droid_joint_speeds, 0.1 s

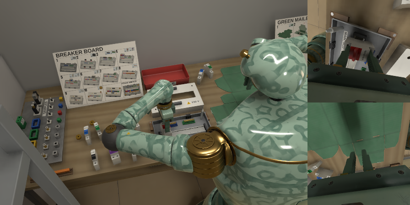R joints 96 65 -86 136 -127 112 -38, 361 -251 953, 0 0 -100, -95 32 0, 18. L joints 81 42 -83 114 123 -118 6, 409 177 871, -16 5 -99, 95 -25 -17, 44. Torso joints 281. Base. Camera -158 508 1761, 60 -30 -74, -49 -87 -5

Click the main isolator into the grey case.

[0.00, 0.00, 0.00, 0.01, 0.00, 0.00, 0.01, 0.84, -0.03, 0.17, 0.11, 0.28, -0.14, 0.08, -0.05, 0.69, 0.000, 0.000, 0.000, 0.00]
